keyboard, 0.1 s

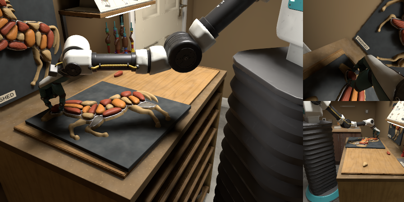R -328 415 740, 0 100 0, -97 0 25, 12, tips 15 27 124, 15 64 125, 7 45 63, -10 43 56, -22 41 51. Base. Camera 471, -1 47 88, 100 1 0

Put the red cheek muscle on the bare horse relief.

> x12
